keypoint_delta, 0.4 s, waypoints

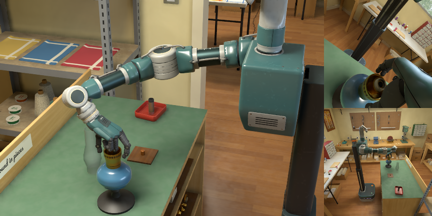R -171 868 1269, 1 100 1, 96 -1 -28, 73, tips 15 3 124, 23 91 125, 6 91 125, -10 40 66, -21 39 60. Base. Camera 1084, 0 49 87, 100 1 0

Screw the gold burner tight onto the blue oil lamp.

R500500500510500497489501502t500505500i500495500m500495500r500500500l500500500 B500500500
